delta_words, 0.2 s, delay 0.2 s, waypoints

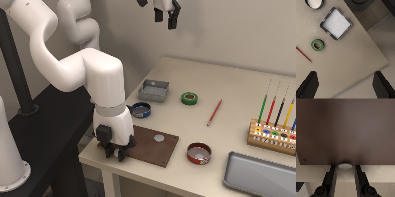R -98 538 542, 0 100 0, 93 0 -37, 33. L 60 296 951, 0 100 -1, -46 1 89, 89. Camera 566, 0 55 83, 100 1 0

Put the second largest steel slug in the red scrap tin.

R down 2 away 1 cw 1 close 1 L right 0
